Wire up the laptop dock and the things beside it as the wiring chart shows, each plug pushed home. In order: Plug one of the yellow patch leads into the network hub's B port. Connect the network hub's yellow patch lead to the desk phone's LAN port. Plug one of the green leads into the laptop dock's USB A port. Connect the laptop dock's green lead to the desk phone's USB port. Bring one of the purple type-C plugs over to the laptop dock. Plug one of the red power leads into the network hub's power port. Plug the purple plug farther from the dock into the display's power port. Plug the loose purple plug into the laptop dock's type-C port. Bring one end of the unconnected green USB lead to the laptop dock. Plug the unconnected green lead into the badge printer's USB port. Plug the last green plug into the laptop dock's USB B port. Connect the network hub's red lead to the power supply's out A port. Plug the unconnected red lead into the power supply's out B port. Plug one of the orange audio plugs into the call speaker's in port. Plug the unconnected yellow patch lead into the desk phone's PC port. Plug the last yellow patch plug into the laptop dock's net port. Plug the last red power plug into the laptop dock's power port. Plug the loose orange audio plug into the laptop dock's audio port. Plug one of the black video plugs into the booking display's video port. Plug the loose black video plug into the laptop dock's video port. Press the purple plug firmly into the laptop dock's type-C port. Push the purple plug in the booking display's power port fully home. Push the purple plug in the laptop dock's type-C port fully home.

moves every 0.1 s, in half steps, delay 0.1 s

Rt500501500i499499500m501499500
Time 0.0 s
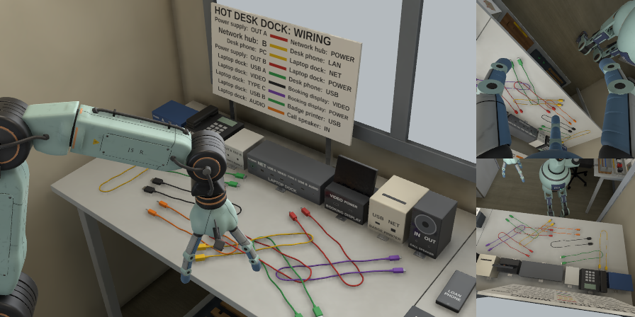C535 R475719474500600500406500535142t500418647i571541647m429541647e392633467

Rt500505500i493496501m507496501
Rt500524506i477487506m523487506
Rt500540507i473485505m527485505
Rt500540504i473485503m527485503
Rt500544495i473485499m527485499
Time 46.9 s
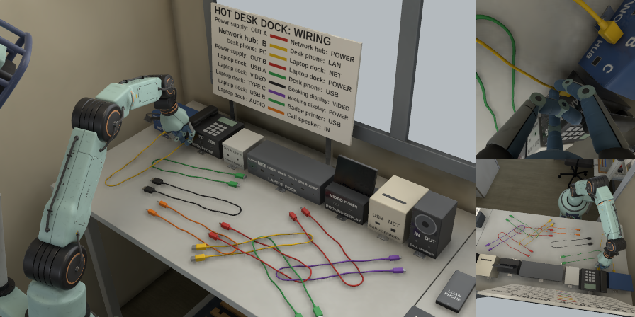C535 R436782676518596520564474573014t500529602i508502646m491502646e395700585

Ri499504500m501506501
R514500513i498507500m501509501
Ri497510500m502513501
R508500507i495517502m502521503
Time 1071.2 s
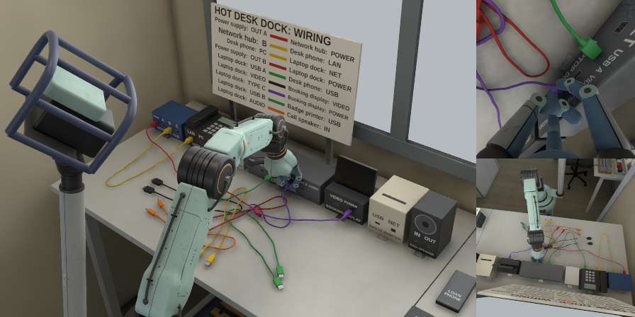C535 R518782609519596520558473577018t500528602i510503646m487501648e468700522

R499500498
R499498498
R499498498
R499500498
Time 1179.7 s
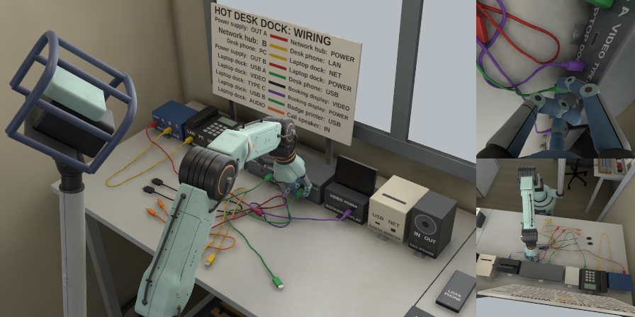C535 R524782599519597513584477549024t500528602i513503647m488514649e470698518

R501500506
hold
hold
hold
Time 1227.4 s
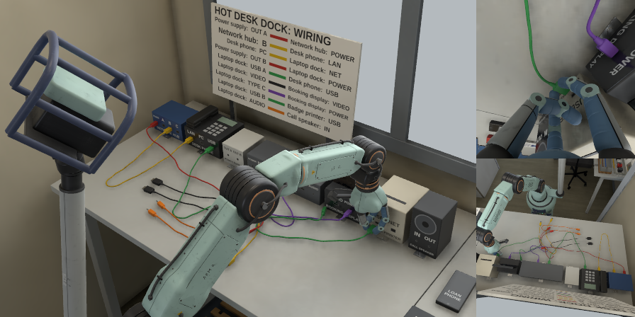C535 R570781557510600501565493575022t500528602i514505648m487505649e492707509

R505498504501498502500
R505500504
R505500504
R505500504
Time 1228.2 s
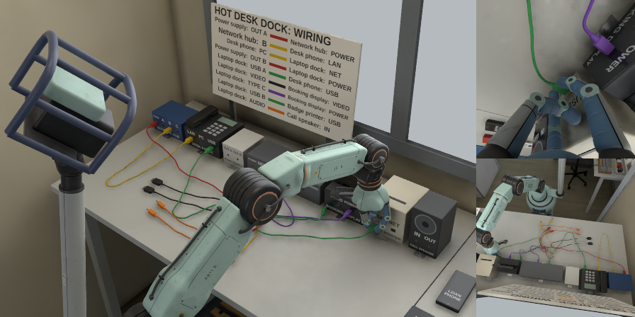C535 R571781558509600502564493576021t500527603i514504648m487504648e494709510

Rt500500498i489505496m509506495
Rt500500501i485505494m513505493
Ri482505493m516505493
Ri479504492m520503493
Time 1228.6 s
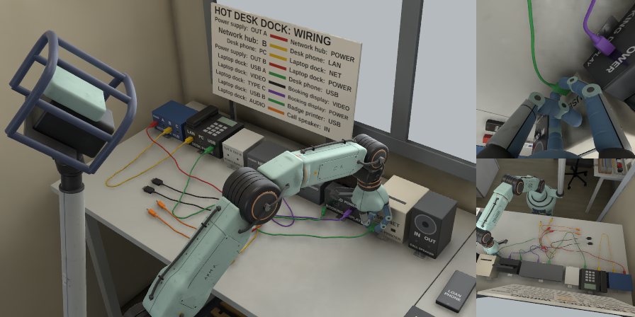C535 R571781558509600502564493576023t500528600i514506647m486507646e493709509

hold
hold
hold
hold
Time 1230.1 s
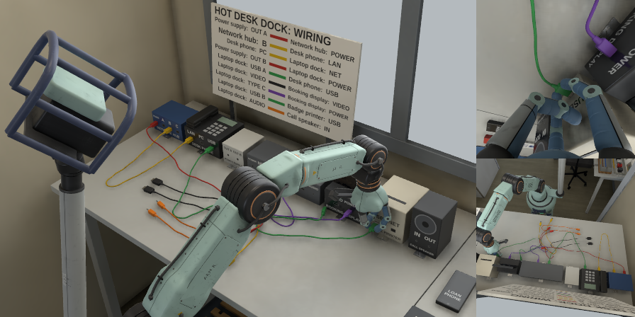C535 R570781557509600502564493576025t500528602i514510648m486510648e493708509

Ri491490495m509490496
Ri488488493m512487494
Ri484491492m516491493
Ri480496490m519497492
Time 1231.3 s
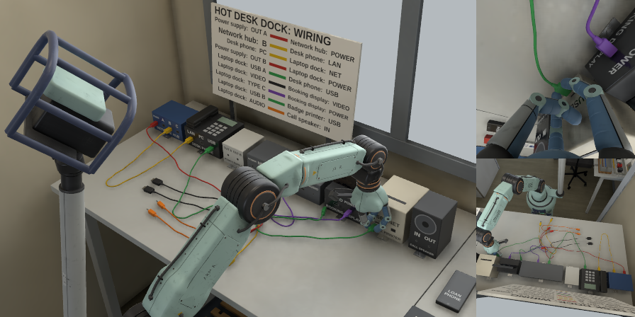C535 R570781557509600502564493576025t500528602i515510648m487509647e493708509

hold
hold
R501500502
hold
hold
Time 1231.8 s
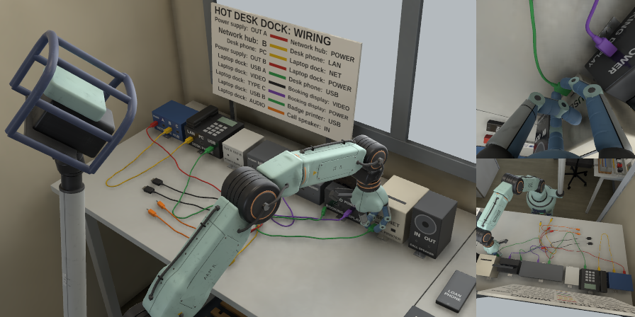C535 R570781557509600502564493576024t500528602i515509648m488508647e493708509

hold
hold
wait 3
R500500500503498501500
R499500498504496502500
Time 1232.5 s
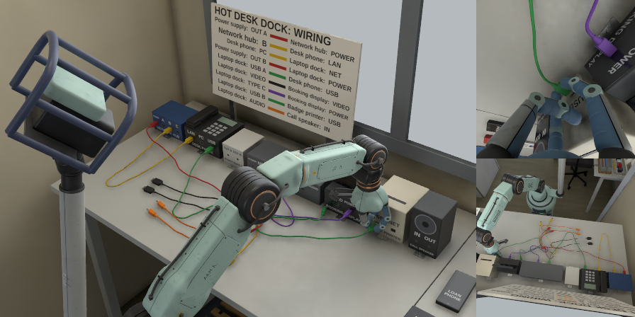C535 R570781557509600502564493576024t500528602i515509648m488508647e493708509

R501498497504494502500
R502500499504494502500
R502500499504496502500
R503500501504496502500
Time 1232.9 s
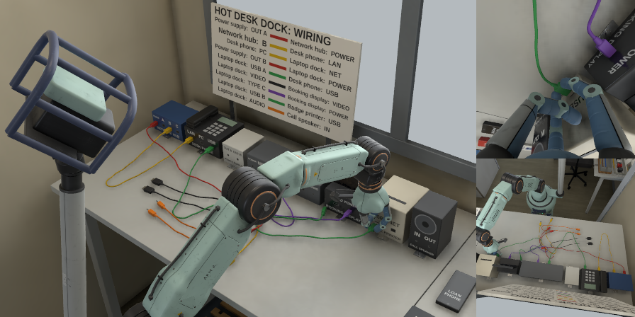C535 R570781557507600505562492578024t500528602i515509648m487508647e493707508

hold
R504500502
hold
R502500503
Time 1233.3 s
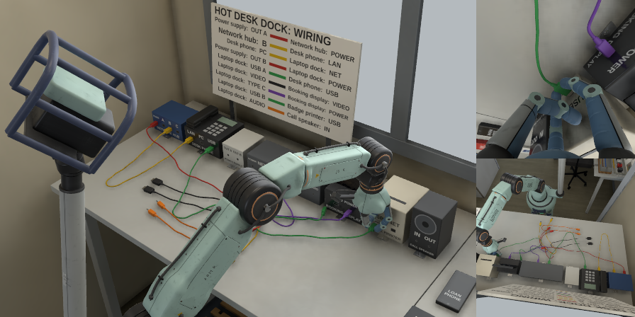C535 R571780557506600507560491579024t500528602i515508648m488508647e494708508

R502500503
R502502503
R502502503
hold
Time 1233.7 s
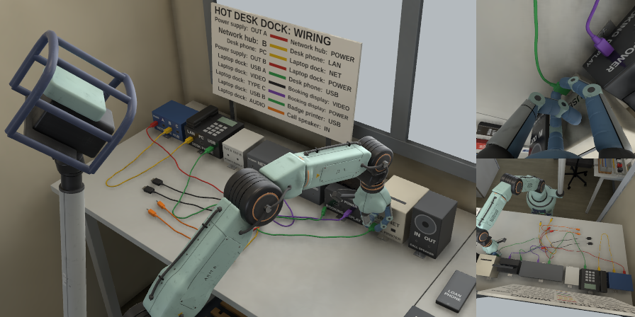C535 R571780557506600507560491579023t500528602i515507648m488507647e494708508

hold
hold
hold
hold
R503502501502496499500
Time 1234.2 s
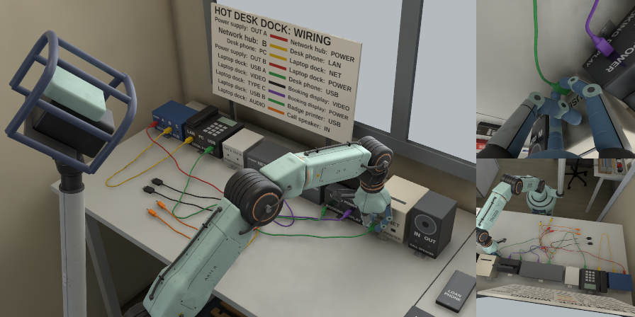C535 R571780558506600507560491579023t500528602i515507648m488507647e494708508

R504502500502492499500
R504502500502490499500
R504502500502492499500
R503500501502500499500
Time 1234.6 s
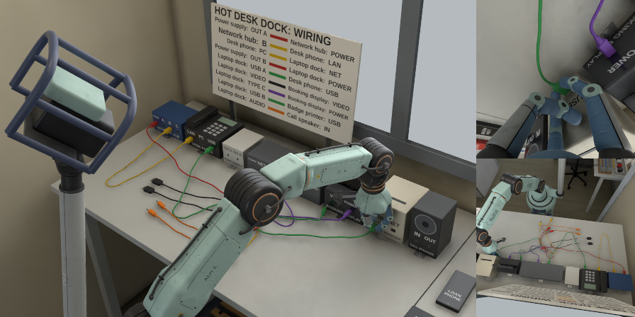C535 R572781557506599508556490582023t500528602i515507648m488507647e494708508

R500500504503508498500
R499502505503512498500
R497502506501512497500
R497502506501512497500
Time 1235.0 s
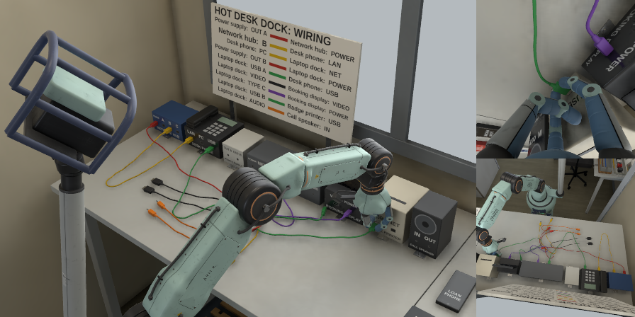C535 R571781558508599510560488579023t500528602i515506648m488507647e494707507

R499500505503510498500
R501500502503502498500
R504502500502492499500
R504502500502488499500
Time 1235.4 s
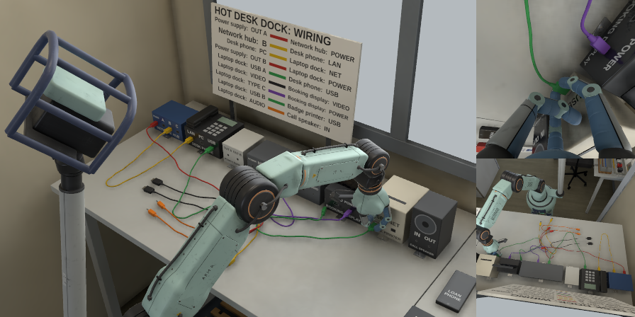C535 R571781558509599511563486576023t500528602i515506648m488506647e492705507

R506502499502488496500
R507500500502488496500
R505500501502490499500
R504502502502498499500
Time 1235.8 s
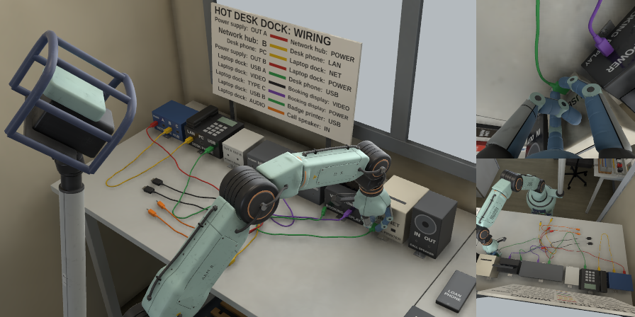C535 R572781558510599513556484582022t500528602i515506648m488506647e492705506

R500502504503508498500
R499500505502512499500i491501498m503500500
R497500506500512500500i487501496m505500499
R499502505500512500500i483501495m507501499
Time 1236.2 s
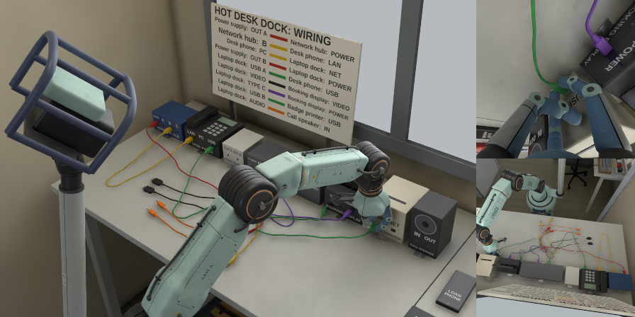C535 R572781558511599514560483578023t500528602i515505648m486505648e492704506

R499500503501510497500i480502493m512503497
R501500502499502498500i478503492m516504495
R504500500500492500500i478504490m521505491
R506502499500490500500
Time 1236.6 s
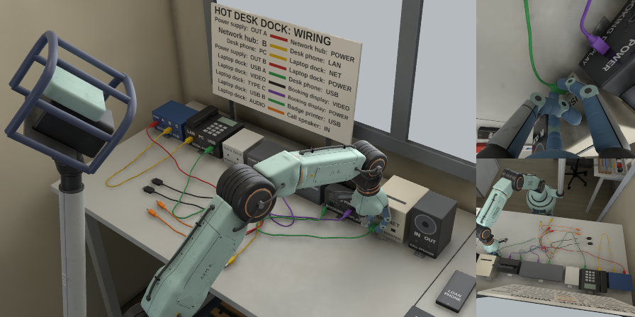C535 R571781558512598513562483576022t500528602i511505648m484505649e491704506

R506502499500492500500
Ri498501498m509499496
R504500502502500499500i497501498m514499495
R502500503i495501497m518499493
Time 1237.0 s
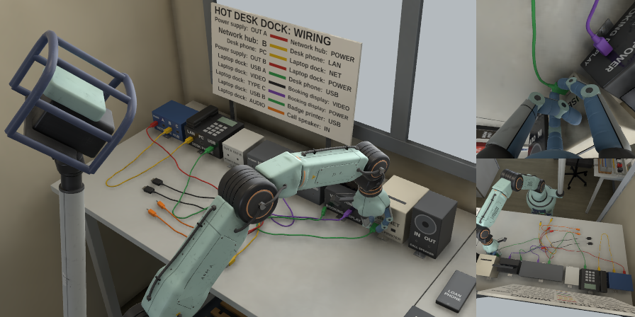C535 R572781558511598514559483579023t500528602i514505647m485506648e492704506

R501500502500502500500i489502496m520500492
Ri483503494m520501491
Ri476502492m519503492
hold
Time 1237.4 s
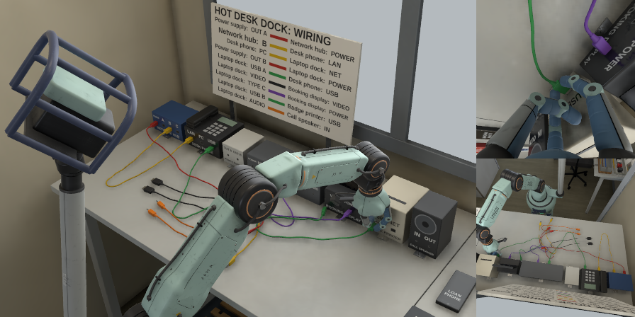C535 R572781558511598514560483578022t500528602i518507648m490504646e491704506

hold
R504500502498502501500
R504498502495504503500m500502500
R504498502495506503500m500503500
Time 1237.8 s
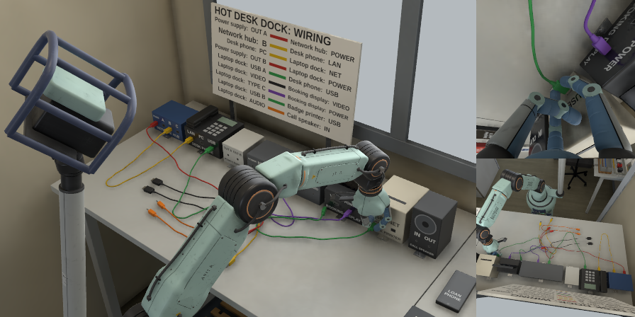C535 R571781558510599513560484578022t500528602i517507649m490505647e492704506

R505500501497508502500m502503499
R504504500502508496500m511503496
R503506498511506491500m517501493
R502506499514504487500i485505494
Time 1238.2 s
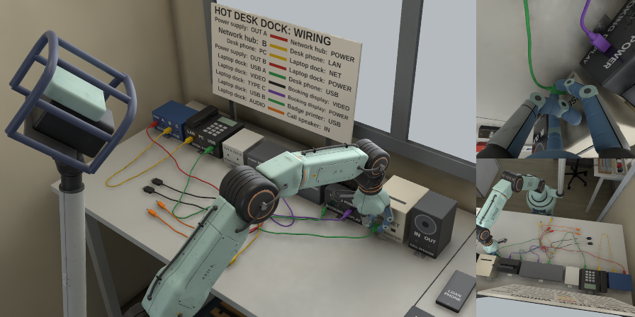C535 R572781558511599512564483575022t500528602i509504646m481508649e492705507

R502506499512502488500
R504502502505500497500
R505498504496500505500
R505496504489500509500
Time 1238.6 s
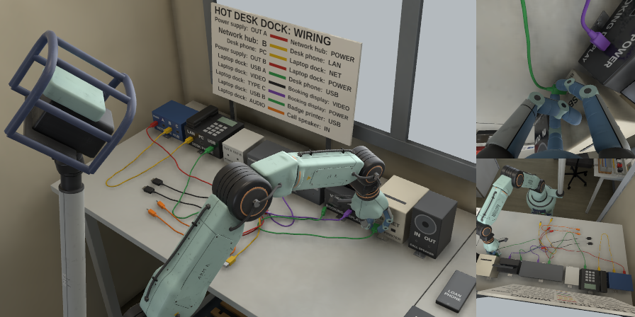C535 R572781558516597518564477573023t500528602i510504646m482509648e489701504

R505496504489500509500
R504500502500500500500
R503504501509500492500
R500504500514500487500
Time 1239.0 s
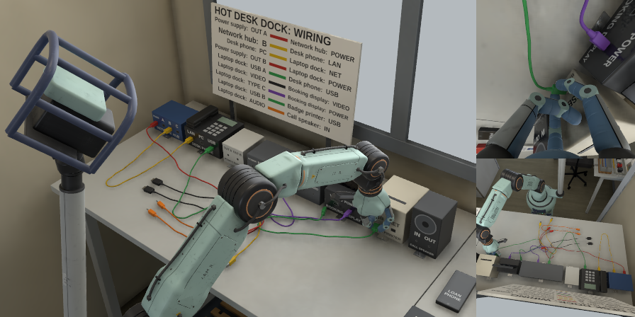C535 R572781558513598515564481574022t500528602i510504646m482509648e491704506

R501506502512500488500
R503502501
R504498502497500502500
R504498502494500506500
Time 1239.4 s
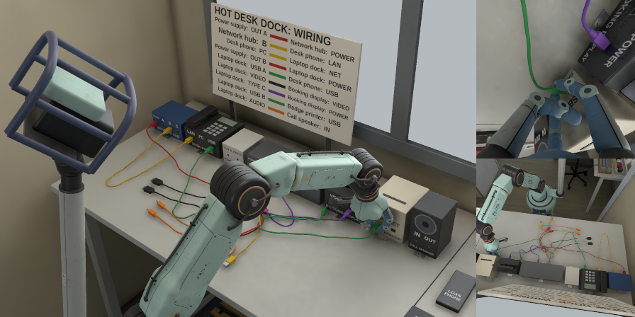C535 R572781558518596520563473573023t500528602i510504646m482509648e488700503

R502498503496500505500
hold
hold
hold
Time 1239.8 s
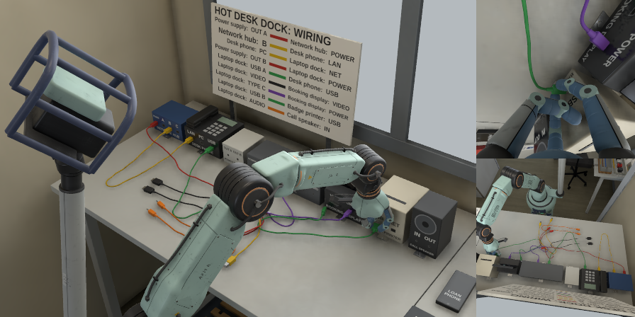C535 R572781558515597517564477574023t500528602i510504646m482509648e489702504

hold
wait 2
R499502503
R496502500
R495500499
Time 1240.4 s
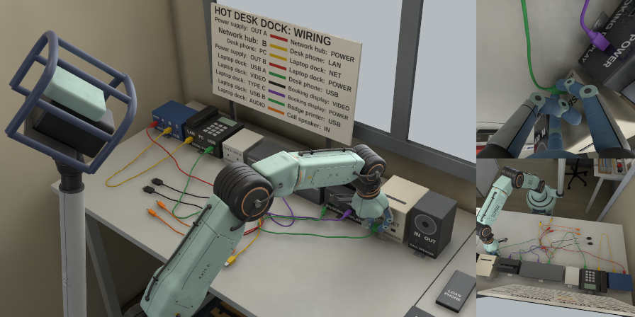C535 R572781558515597517564477573023t500528602i509504646m482509648e489701504

R494500497
R494500494
R493500492
hold
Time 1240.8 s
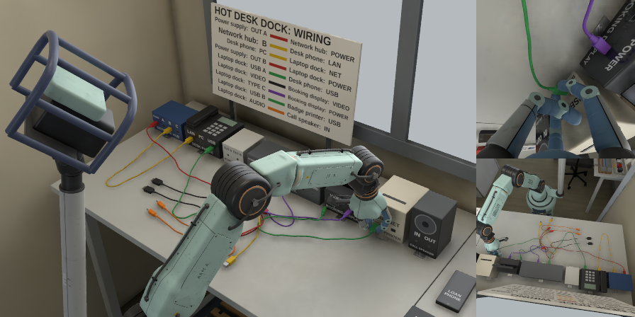C535 R570781557515597517564477573024t500528602i509508647m482510648e488700504

hold
hold
hold
R494502494498506501500
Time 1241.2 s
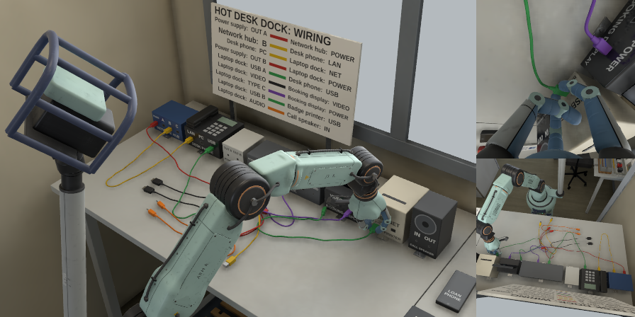C535 R570781557515597517564477573025t500528602i509509647m482510648e487699503

R489504490498514501500
R487504489498518501500
R486506487498520501500
R486506487498522501500
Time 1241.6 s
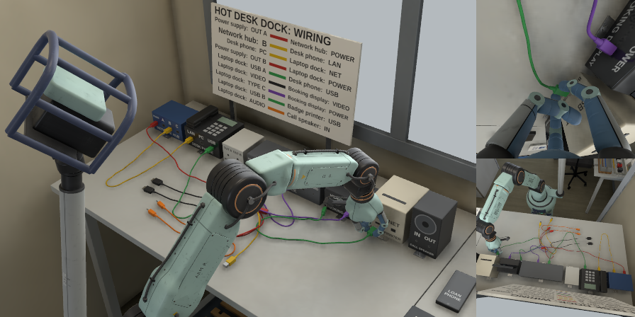C535 R568782555516598514571478566025t500528602i509509647m482510648e486698503

R485508486497524502500
R486506487498524501500
R488506488501524502500
R488506488499524503500
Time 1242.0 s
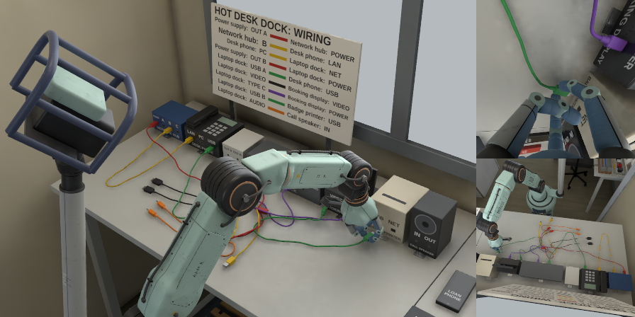C535 R564783552518598510583479553025t500528602i509509647m482510648e483696502

R492508491498526501500
R493508492499526498500
R495508491500524500500
R497508495500522500500
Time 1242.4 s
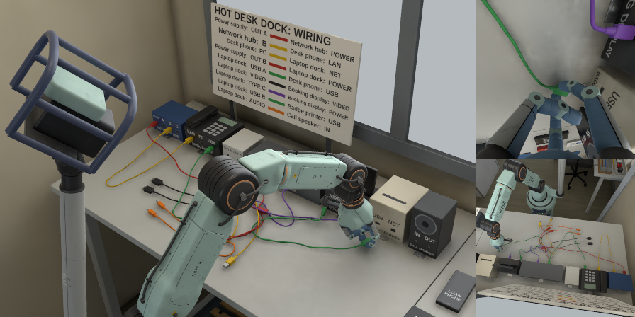C535 R563785549519598506591480536025t500528602i509509647m482510648e482695502

R498512497500520500500
R496512498500518500500
R496510498500516500500
R497506499
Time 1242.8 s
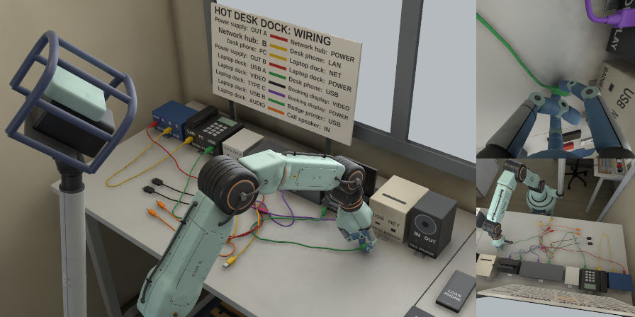C535 R562788548520598503596480522025t500528602i509509647m482510648e482695502

hold
R500500500
hold
hold
hold
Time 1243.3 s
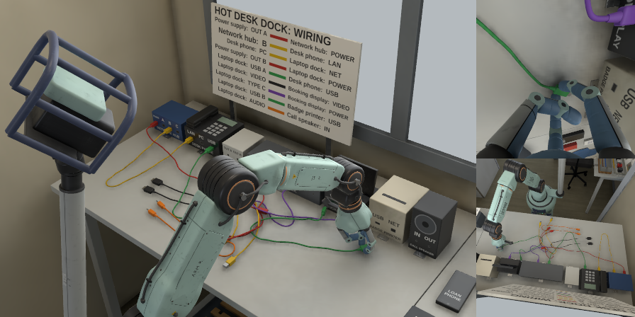C535 R562788548520598503596480520025t500528602i509509647m482510648e482695503

Ri510506500m500500496
Ri511506498m497502496
Ri511506498m495503496
Ri507504499m497501499
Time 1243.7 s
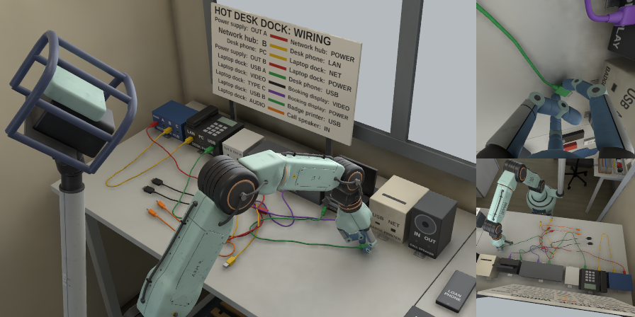C535 R562788548520598503596480520032t500528602i517514646m481511645e482695503

Ri501499501m501499501
Ri498496501m503499502
Ri497495501
Rm501499501
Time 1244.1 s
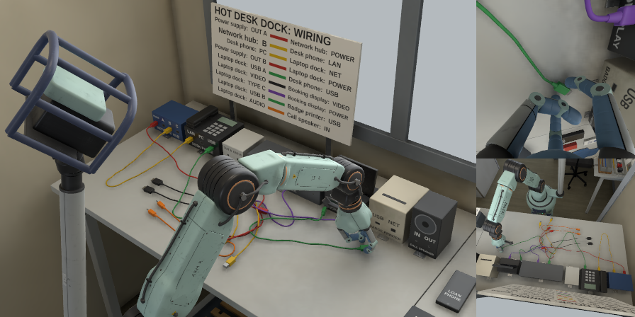C535 R562788548520598503596480520033t500528602i520513646m481511646e482695503

hold
Ri499499500
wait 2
R500488500
R500476500
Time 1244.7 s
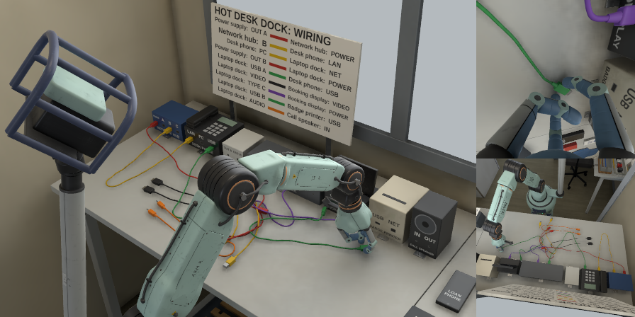C535 R562788548520598503596480520031t500528602i518511647m481510646e482695503

R500472500
R500476500
R499486498
hold
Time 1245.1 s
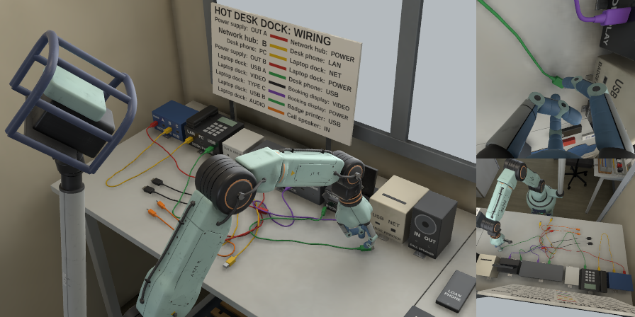C535 R562783548520598503596480520031t500528602i518511647m481510646e480694502

hold
hold
hold
R505500501499506503500
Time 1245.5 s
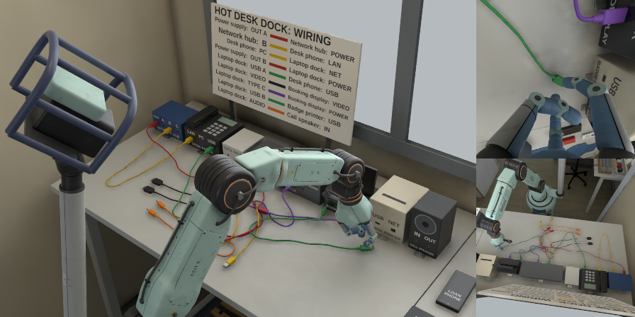C535 R562782548520598503596480520031t500528602i518511647m481510646e480693502

R511500503500510507500
R514500504500514512500
R514498504499518514500
R513500502500514512500
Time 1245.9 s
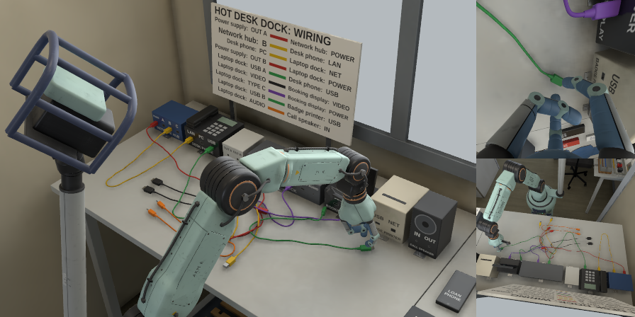C535 R564782549515599502598485513031t500528602i518511647m481510646e484696503

R511502503500508507500
hold
hold
hold
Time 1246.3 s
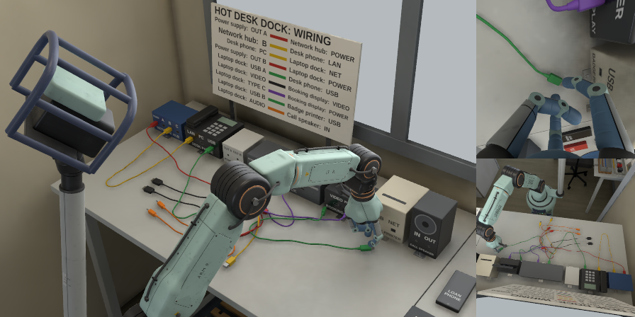C535 R566782549509600500599491506031t500528602i518511647m481510646e488700505

hold
hold
hold
R500502500
R496504500500502500500
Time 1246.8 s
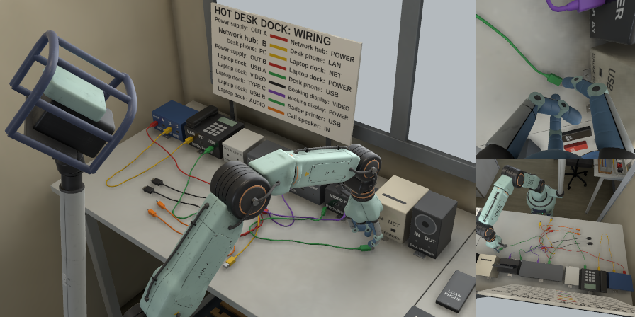C535 R565782549509600500599491506031t500528602i518511647m481510646e488700505

R493506500
R493506500
R495508499500502500500
R493508500
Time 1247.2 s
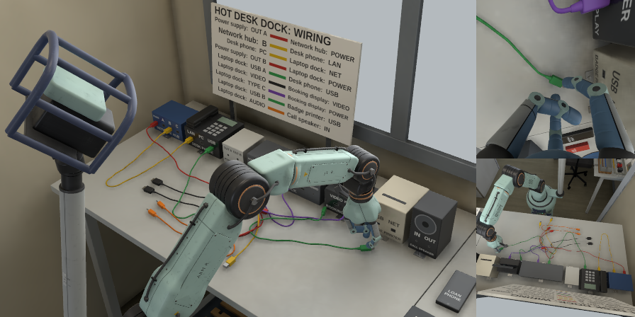C535 R564783549509600500599491505031t500528602i518511647m481510646e487700505

R494508501500502500500
R494508501
R493508500500502500500
R493506500
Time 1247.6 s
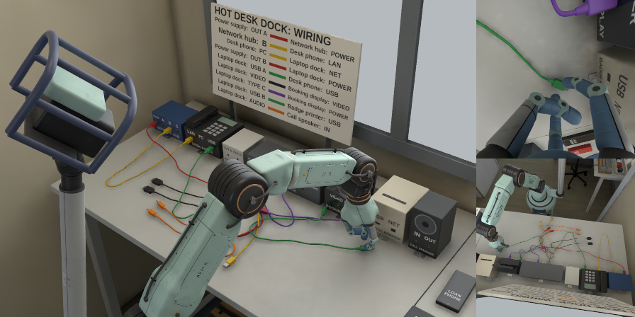C535 R563785549509600500600491504031t500528602i518511647m481510646e486699505

R495508499
R497510499
R500510500
R502510499
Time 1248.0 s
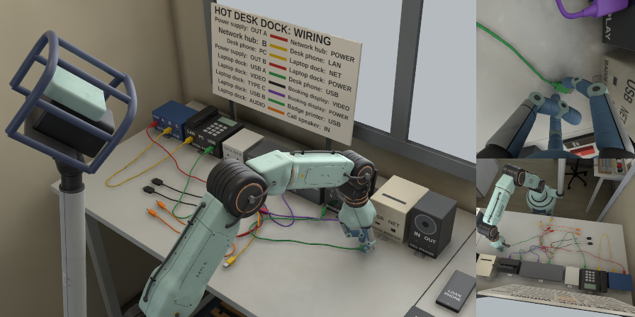C535 R562787549509600500600491503031t500528602i518511647m481510646e486699505

R500512500
R500512500
R500510500
R500500500m501500500
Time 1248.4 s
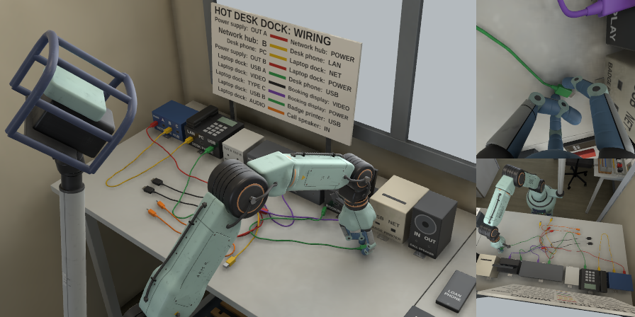C535 R562789549509600500600491503031t500528602i518510646m481510646e486700505

Ri501500501m501501501
R500500500
hold
hold
